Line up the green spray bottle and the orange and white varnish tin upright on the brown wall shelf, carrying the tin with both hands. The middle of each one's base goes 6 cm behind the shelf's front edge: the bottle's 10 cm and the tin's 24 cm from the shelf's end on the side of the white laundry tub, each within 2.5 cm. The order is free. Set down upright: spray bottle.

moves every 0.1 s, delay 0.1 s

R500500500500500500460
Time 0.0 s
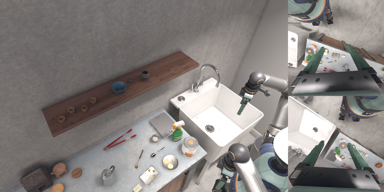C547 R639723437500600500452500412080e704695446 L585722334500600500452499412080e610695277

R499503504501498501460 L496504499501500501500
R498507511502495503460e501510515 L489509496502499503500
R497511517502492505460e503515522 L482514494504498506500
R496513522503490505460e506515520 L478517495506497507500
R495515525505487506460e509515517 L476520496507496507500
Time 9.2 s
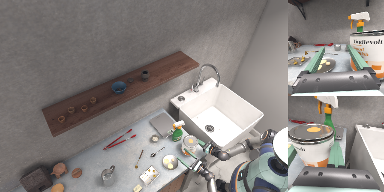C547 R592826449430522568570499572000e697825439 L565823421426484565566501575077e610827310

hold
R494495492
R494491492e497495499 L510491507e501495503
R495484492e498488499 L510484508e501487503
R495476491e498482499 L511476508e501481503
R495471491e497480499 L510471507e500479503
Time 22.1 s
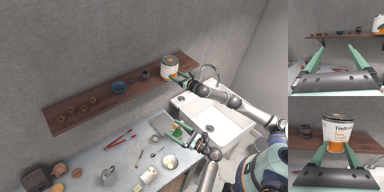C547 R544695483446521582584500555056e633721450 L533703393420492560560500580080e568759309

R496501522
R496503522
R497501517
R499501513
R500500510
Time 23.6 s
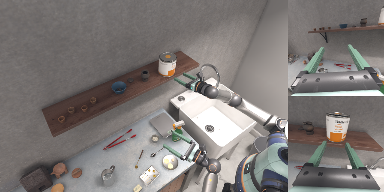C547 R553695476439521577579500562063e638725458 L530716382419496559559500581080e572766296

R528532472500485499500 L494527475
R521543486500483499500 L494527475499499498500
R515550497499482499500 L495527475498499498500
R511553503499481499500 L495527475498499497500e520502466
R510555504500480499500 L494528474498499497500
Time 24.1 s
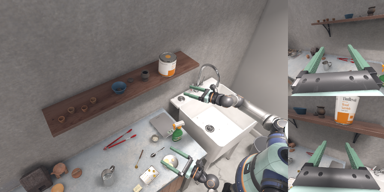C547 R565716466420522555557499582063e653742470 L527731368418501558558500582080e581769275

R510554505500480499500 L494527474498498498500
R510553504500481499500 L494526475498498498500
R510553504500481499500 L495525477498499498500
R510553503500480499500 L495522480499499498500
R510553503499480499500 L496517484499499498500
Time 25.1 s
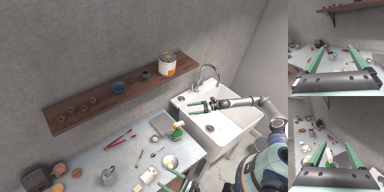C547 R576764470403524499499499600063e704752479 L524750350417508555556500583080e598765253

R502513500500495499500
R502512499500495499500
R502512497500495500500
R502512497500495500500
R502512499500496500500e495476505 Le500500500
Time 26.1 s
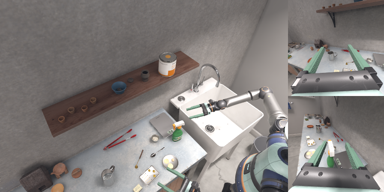C547 R578776471404524486485500599063e701735482 L524749350417508555555500583080e598765253

R502511501500497499500 L500500500
R501510500501497500500
R501509500501497500500
R501509500500498500500
R501508500500498500500e497503501
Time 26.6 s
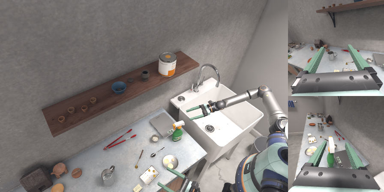C547 R579781471405525481480499598063e698732482 L524749350417508555555500583080e598765253

R501510500500497499500e496503501
R501511500500497499500
R500525499500495500500e488509500
R498539498499492500500e481520500 Le500501500
R495542497499493500500e480525498
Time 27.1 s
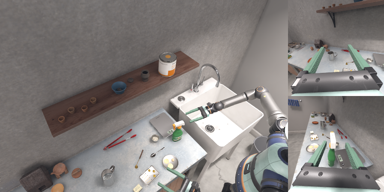C547 R579791471407525474473499596063e695734482 L524749350417508555555500583080e598765253

R494537497500495500500
R495529497500496500500
R495521497
R497512499500499500500
R499504500
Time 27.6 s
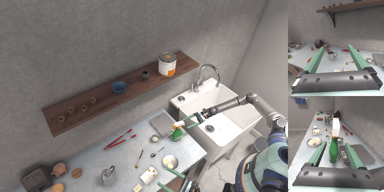C547 R577807469409525466465500594063e684745481 L524750350417509555555500583080e598765253

hold
hold
R489502495500500499491
R478505490
R472507487
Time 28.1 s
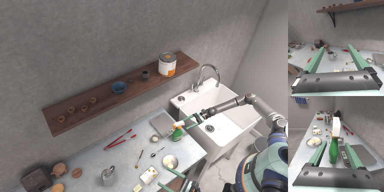C547 R574808468410525465464500593057e682746480 L524749350417508555555500583080e598765253

R472507487
R476507488
R480505491e480504494
R485504493e484501495
R489502495e490502496
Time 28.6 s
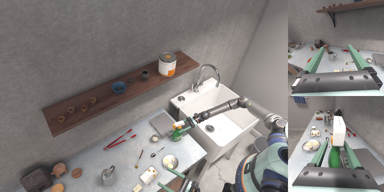C547 R561811462410526465464500593054e670751476 L524750350417508555555500583080e598765253

R494501497e495501498
Re499500499
hold
R501500501500500499460
R501500500500499499460
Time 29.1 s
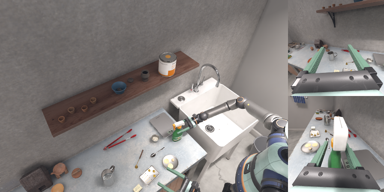C547 R559812460410526465464500593054e667751475 L524749350417508555555500583080e598765253

R500500500500500500460
R500500500500500500460
R500500500500500500466
hold
hold
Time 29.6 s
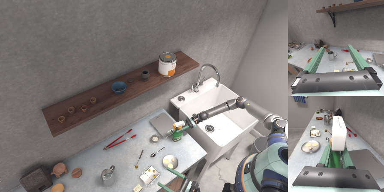C547 R559812460410527465464501593027e667750475 L524749350417508555555500583080e598765253

hold
R500494500501500501500
R500487499
R501475497
R504468494
R505467494
R504473496
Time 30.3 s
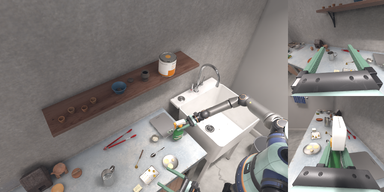C547 R560804459410527465464500593027e671746478 L524749350417509555555500583080e598765253

R502484498
R500494499
R500499500500500501500
hold
hold
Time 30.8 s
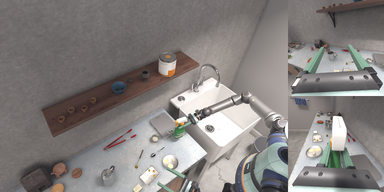C547 R560797458410526465464500593027e674743479 L524749350417509555555500583080e598765253

hold
hold
R502488502500502500500
R504476505500504500500
R505466506500505500500
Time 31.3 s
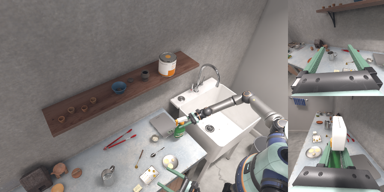C547 R561794459409526467466500594027e675742480 L524750350417509555555500583080e598765253

R506463507500507500500
R506455509500509501500
R508451511500509501500
R508446512500510501500
R508444513500511501500
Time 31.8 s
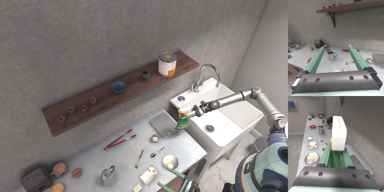C547 R564772464405527481481500598027e687736482 L524749350417508555555500583080e598765253

R508445513500511501500e517493501
R508444513500511501500e515493500
R509446512500511501500e509489499
R509444512500511501500e505487499
R509444512500511501500
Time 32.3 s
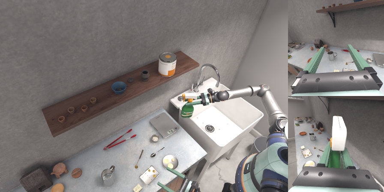C547 R569743471404527502502500600027e696730482 L524749350417508555555500583080e598765253

R509445512500511501500
R509445512500511501500
R509445512500511501500
R509444512500511501500
R509445512500511501500
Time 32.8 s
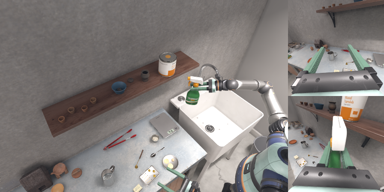C547 R573713478406527521522500598027e695722482 L524749350417508555555500583080e598765253

R509446512501511501500
R510445512501512501500
R510445512500512501500e486471491
R510444512500511501500
R509446513500511501500
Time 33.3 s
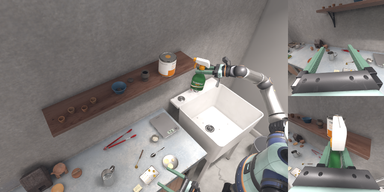C547 R578684485413526541542500591027e688709478 L524749350417508555555500583080e598765253

R506448516500511501500
R498454525500511500500
R489463535500510500500e477474480
R481479542501508501500
R476492544501506501500
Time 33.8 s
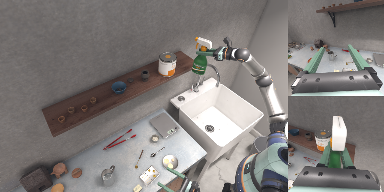C547 R577661499422527557559500581027e676694469 L524749350417509555555500583080e598765253

R474502542500504500500
R474505537
R477506531500502501500
R481505527
R487503519501501500500
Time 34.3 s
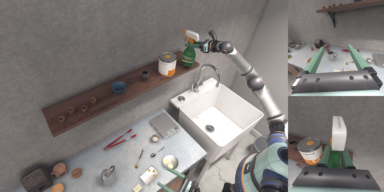C547 R564662519426526561564501577027e660692461 L524749350417509555555500583080e598765253

R490506511500501499500
R491509507500500499500e485495483
R495505506500500500500e490495486
R501500507501501501500e497498495
R500502503
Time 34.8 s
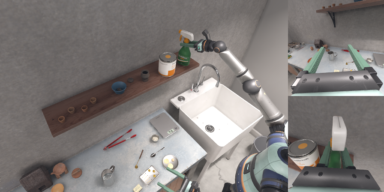C547 R559666525426526562565500576027e650690451 L524749350417509555555500583080e598765253

R500503502
hold
R501500500500501500500
hold
hold
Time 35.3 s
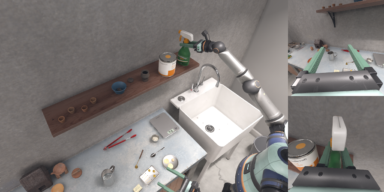C547 R559667526427526563565500576027e650691452 L524749350417509555555500583080e598765253

hold
R501498498
hold
R502498498
hold
hold
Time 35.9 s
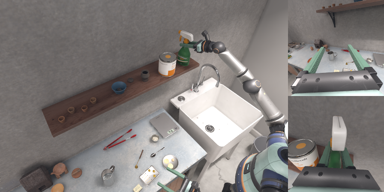C547 R559667526427526563565500576027e651691452 L524749350417509555555500583080e598765253

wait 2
R501499499
R501501499
R501502499
R501503499
R501503499
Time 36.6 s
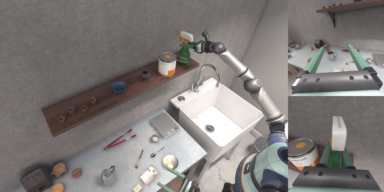C547 R559668526427526563565500576027e653691455 L524749350417509555555500583080e598765253

R502504499
R502504499
R501498499
R499499500
hold
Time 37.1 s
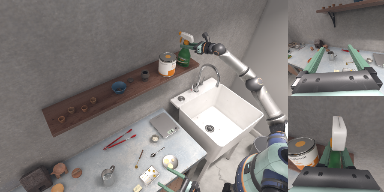C547 R560669526427526563565500576027e655691457 L524749350417508555555500583080e598765253

hold
hold
hold
R501499500500500500522
hold
